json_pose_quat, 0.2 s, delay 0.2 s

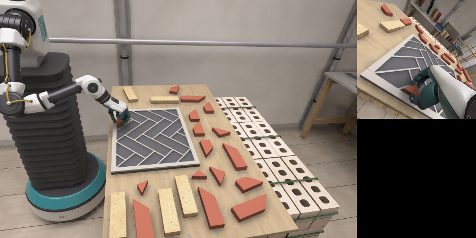R 422 -370 944, 0 -1 -100, 100 0 0, 22, tips 15 26 124, 24 64 126, 5 64 125, -10 43 56, -22 42 51. Base. Camera 461 -1330 1616, 21 80 -57, 98 -20 8
{"arm": {"position": [0.422, -0.370, 0.944], "rotation": [0.001, 0.706, 0.708, -0.004], "gripper": 0.022, "thumb": [0.015, 0.026, 0.124], "index": [0.024, 0.064, 0.126], "middle": [0.005, 0.064, 0.125], "ring": [-0.010, 0.043, 0.056], "little": [-0.022, 0.042, 0.051]}, "base": [0.000, 0.000, 0.000]}

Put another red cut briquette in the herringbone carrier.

{"arm": {"position": [0.422, -0.370, 0.969], "rotation": [0.001, 0.706, 0.708, -0.003], "gripper": 0.074, "thumb": [0.015, 0.002, 0.124], "index": [0.024, 0.092, 0.126], "middle": [0.006, 0.091, 0.125], "ring": [-0.010, 0.041, 0.062], "little": [-0.022, 0.040, 0.055]}, "base": [0.000, 0.000, -0.001]}
